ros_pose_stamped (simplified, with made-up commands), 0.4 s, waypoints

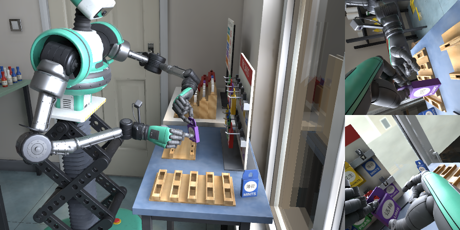R 449 -104 116, 81 53 -25, 57 -80 15, 43, tips 15 7 125, 15 86 126, 6 43 74, -9 40 66, -21 39 60. L 463 -56 153, 48 -66 -57, 82 58 2, 0, tips 15 -40 124, 16 -53 125, 7 -45 65, -10 -43 57, -22 -41 52. Base. Camera 528 -1213 583, -11 94 -33, 99 11 0
right_pose: {position: {x: 0.4488, y: -0.1040, z: 0.1156}, orientation: {x: -0.736, y: -0.285, z: -0.600, w: 0.129}}
right_gripper: {position: 0.0425}
right_thumb: {thumb_x: 0.0151, thumb_y: 0.0072, thumb_z: 0.1248}
right_index: {index_x: 0.0147, index_y: 0.0860, index_z: 0.1257}
right_middle: {middle_x: 0.0062, middle_y: 0.0434, middle_z: 0.0743}
right_ring: {ring_x: -0.0095, ring_y: 0.0401, ring_z: 0.0656}
right_little: {little_x: -0.0214, little_y: 0.0387, little_z: 0.0596}
left_pose: {position: {x: 0.4628, y: -0.0563, z: 0.1531}, orientation: {x: 0.413, y: 0.785, z: -0.204, w: 0.415}}
left_gripper: {position: 0.0000}
left_thumb: {thumb_x: 0.0153, thumb_y: -0.0396, thumb_z: 0.1236}
left_index: {index_x: 0.0165, index_y: -0.0527, index_z: 0.1252}
left_middle: {middle_x: 0.0065, middle_y: -0.0445, middle_z: 0.0647}
left_ring: {ring_x: -0.0097, ring_y: -0.0426, ring_z: 0.0572}
left_little: {little_x: -0.0219, little_y: -0.0414, little_z: 0.0524}
base: {forward: 0.0000, left: 0.0000, turn_left: 0.000}

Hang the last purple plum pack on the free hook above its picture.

right_pose: {position: {x: 0.4656, y: -0.0812, z: 0.1029}, orientation: {x: -0.715, y: -0.263, z: -0.625, w: 0.169}}
right_gripper: {position: 0.0423}
right_thumb: {thumb_x: 0.0151, thumb_y: 0.0073, thumb_z: 0.1248}
right_index: {index_x: 0.0147, index_y: 0.0861, index_z: 0.1257}
right_middle: {middle_x: 0.0063, middle_y: 0.0433, middle_z: 0.0743}
right_ring: {ring_x: -0.0095, ring_y: 0.0402, ring_z: 0.0654}
right_little: {little_x: -0.0212, little_y: 0.0386, little_z: 0.0596}
left_pose: {position: {x: 0.4627, y: -0.0563, z: 0.1532}, orientation: {x: 0.413, y: 0.785, z: -0.204, w: 0.415}}
left_thumb: {thumb_x: 0.0161, thumb_y: -0.0457, thumb_z: 0.1216}
left_index: {index_x: 0.0175, index_y: -0.0462, index_z: 0.1230}
left_middle: {middle_x: 0.0065, middle_y: -0.0446, middle_z: 0.0652}
left_ring: {ring_x: -0.0098, ring_y: -0.0427, ring_z: 0.0571}
left_little: {little_x: -0.0213, little_y: -0.0406, little_z: 0.0522}
base: {forward: 0.0001, left: 0.0000, turn_left: 0.000}
